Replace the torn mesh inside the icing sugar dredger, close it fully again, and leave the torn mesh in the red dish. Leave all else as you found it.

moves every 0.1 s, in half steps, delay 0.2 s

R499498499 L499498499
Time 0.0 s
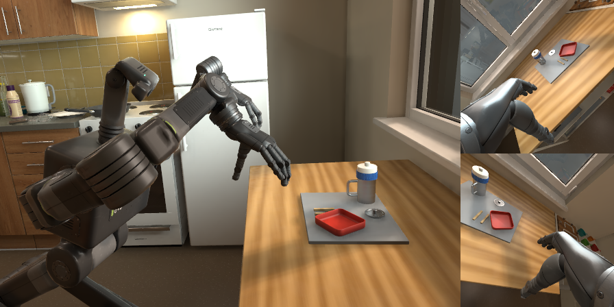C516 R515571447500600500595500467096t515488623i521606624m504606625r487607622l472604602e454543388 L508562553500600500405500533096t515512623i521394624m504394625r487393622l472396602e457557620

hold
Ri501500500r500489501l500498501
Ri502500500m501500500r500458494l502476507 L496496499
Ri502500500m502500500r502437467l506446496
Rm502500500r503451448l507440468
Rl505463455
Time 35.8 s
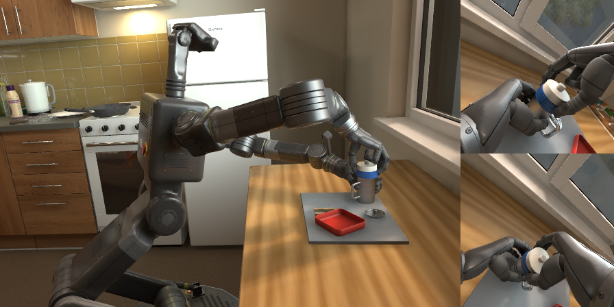C516 R600593508500600499599500513052t516513624i524580626m506581625r490542556l478542551e537532439 L601606508498531405400500502044t516485624i521426625m505425625r488425621l472430610e511588596

R501496499503428500500
R501498499503454500500
hold
hold
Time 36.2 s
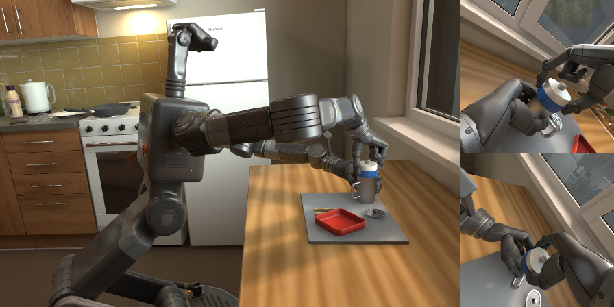C516 R600592508500600500585500553052t516513624i524580626m506581625r490542556l478542551e532536433 L601606508498531405400500502044t516484624i521426625m505425625r488425621l472430610e511588596

R499498499500500500500
hold
hold
R499494501
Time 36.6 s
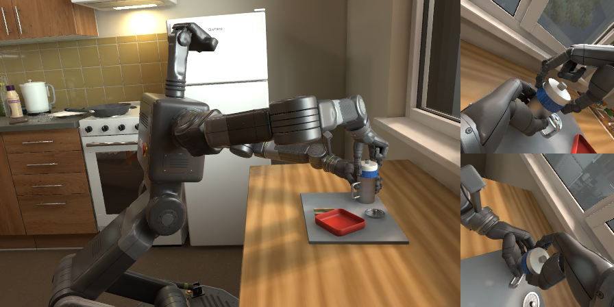C516 R600593508500600500584500555052t516513624i524580626m506581625r490542556l478542551e532537432 L600606508498530405400500502044t516484624i521426625m505425625r488425621l472430610e511588596

R497492503t500532493r500501500
R497486503
R497482503
R499478501
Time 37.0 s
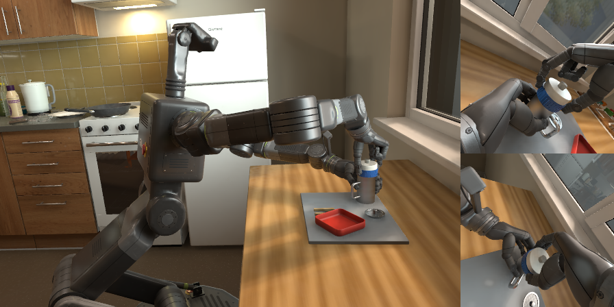C516 R600591508500600500584500554052t515513624i524580626m506581625r490543556l478542551e532536433 L601606508498531405400500502044t516484624i521426625m505425625r488425621l472430610e511588596

R499476501
R497474503e497488500
R494472503
R487474502t503533492
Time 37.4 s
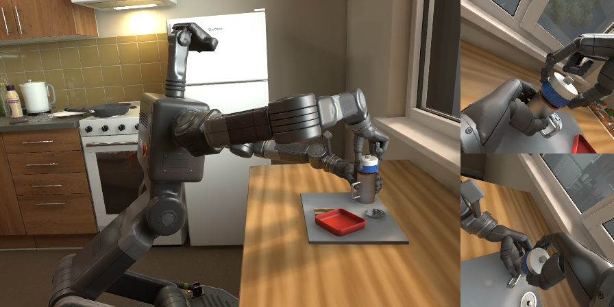C516 R600587509500600500584500554052t514513624i524580626m506581625r490543556l478542551e532535433 L601606508498531405400500502044t516484624i521426625m505425625r488425621l472430610e510588596

R476482502
R453490503
R432500505500498500500
R412516506500496500500
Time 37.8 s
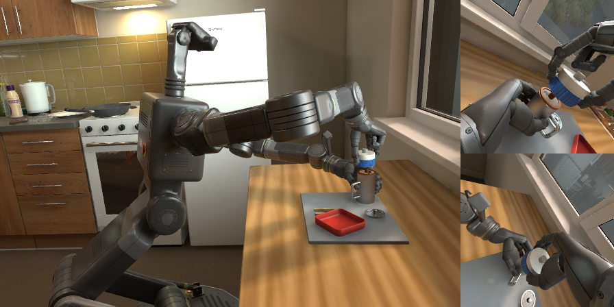C516 R593584509500600500584500554052t514513624i524580626m506581625r490543556l478542551e529535431 L600606508498530405400500502044t516484624i521426625m505425625r488425621l472430610e510588596

R401530506
R401544506500496500500
R408558507
R424576505499496501500
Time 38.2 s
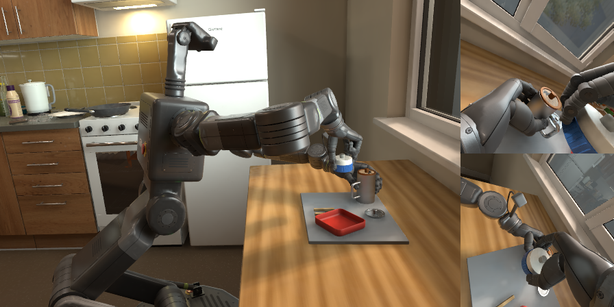C516 R574591510501600500582499557052t514513624i524580626m506581625r490543556l478542551e523541424 L600606508498531405400500502044t516484624i521426625m505425625r488425621l472430610e510588596

R444584505t504533492i498484497
R465580503
R482568502501498501500
R493550502
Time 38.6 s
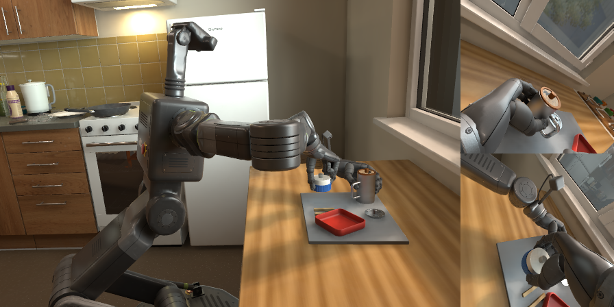C516 R563608511500600500582500558052t515513624i524580625m506581625r490543556l478542551e520547422 L600606508498531405400500502044t516484624i521426625m505425625r488425621l472430610e510588596

R496532502
R499514501
hold
hold
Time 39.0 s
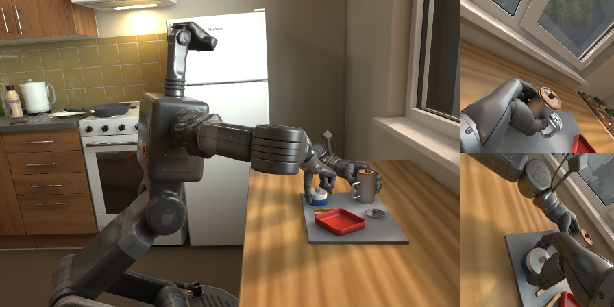C516 R563614511500600501581500558052t516513624i524580625m506581625r490543556l478542551e521548422 L600606508498531405400500502044t516484624i521426625m505425625r488425621l472430610e510588596

R500500500499496499500t502525495i499488498m500488497
R500498500499492499500t500509499i499496499m500496499
R499498501500492500500t499500500i500501500m500501500
R499498501500492500500t499499500i500501500m500501500
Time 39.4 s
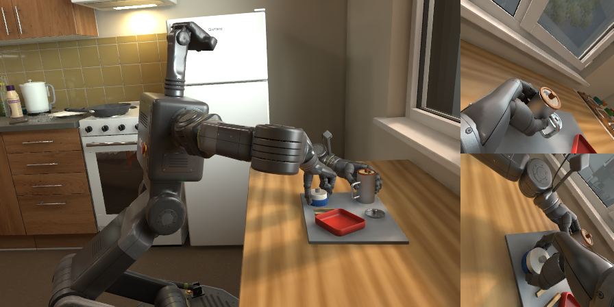C516 R563614511500600500580500561053t516512624i524580625m506581625r490543556l478542551e521548422 L600606508498531405400500502044t516484624i521426625m505425625r488425621l472430610e510588596

R497496500500494500500t500499500i500501500m500502500
R499492499500496500500t500498500i500502500m500502500
R499482501t500494500i500505500m500505500r500499501l500499501
R499470501t500493500i500507500m500506500r500500503
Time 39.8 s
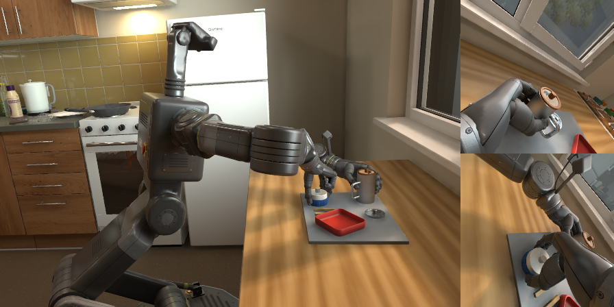C516 R563614511500600500577500564058t516510624i524583625m506583625r490543556l478542551e520548422 L600606508498530405400500502044t516484624i521426625m505425625r488425621l472430610e510588596

R499462501t500496500i500504500m500504500r500499504l500499504
R499462501t499500500i500501500m500501500l501499503
R499464501r500497504l501499506
R497472500t500501500r500498504
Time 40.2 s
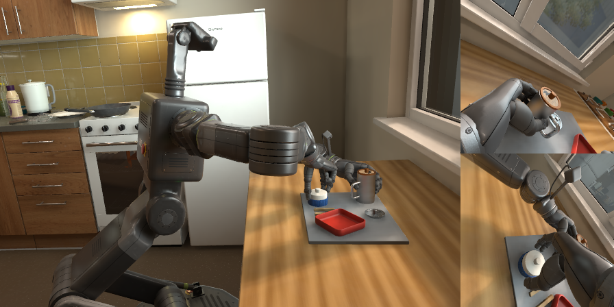C516 R563607511500600500577500564069t515505624i524588625m506589625r490542560l478540554e519548421 L600606508498531405400500502044t516484624i521426625m505425625r488425621l472430610e510588596

R497484500l500499504
Rr500500502l500500502
Rr500500502
hold
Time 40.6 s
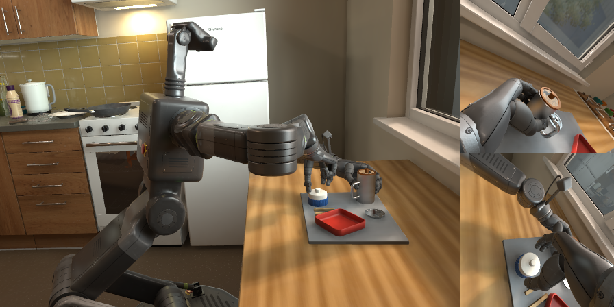C516 R563604511500600500577500564068t515505624i524588625m506588625r490540565l478539559e519548421 L600606508498531405400500502044t516484624i521426625m505425625r488425621l472430610e510588596

hold
hold
hold
R500500503
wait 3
R497484500500504500500t500506500i500494500m500494500
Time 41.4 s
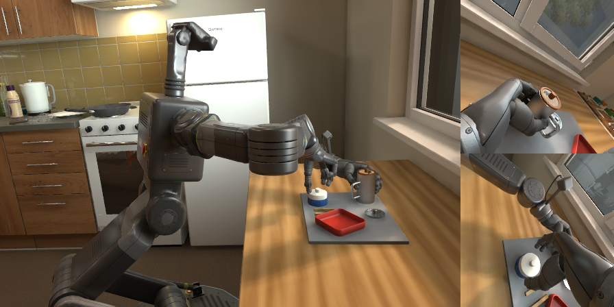C516 R563604511500600500577500564068t515505624i524588625m506588625r490540566l478539559e519547421 L600606508498531405400500502044t516484624i521426625m505425625r488425621l472430610e510588596

R500470500500508500500t500511500i500488500m500489500
R506456500500514500500t500512500i500488500m500488500
R516446501500518500500t500511500i500488500m500488500
R533442500500524500500t500510500i500489500m500488500
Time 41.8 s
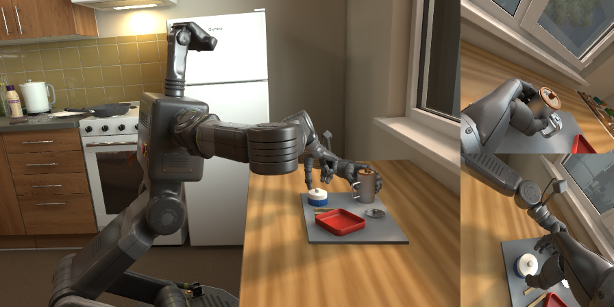C516 R564598510500600500581500558045t515516624i524576625m506577625r490540566l478539559e519546421 L600606508498531405400500502044t516484624i521426625m505425625r488425621l472430610e510588596

R548442498500526500500t500509500i500495500m500495500
R562450498500528500500t500503500i500496500m500496500
R572458496499530499500t500503500
R578470496499530499500t500506498i500496499m500495499
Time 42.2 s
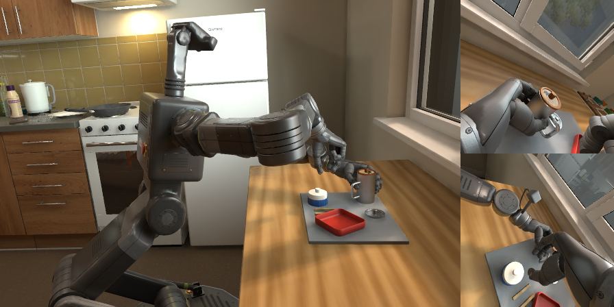C516 R574588510499600500590500544028t515525625i524568625m506569625r490540566l478539559e524541425 L600606508498531405400500502044t516484624i521426625m505425625r488425621l472430610e510588596

R582480494499530499500t500502500i500499500m500499500
R579492495500528500500i500501500e532478536
R569502496501526499500e528482532
R555510497500522497500
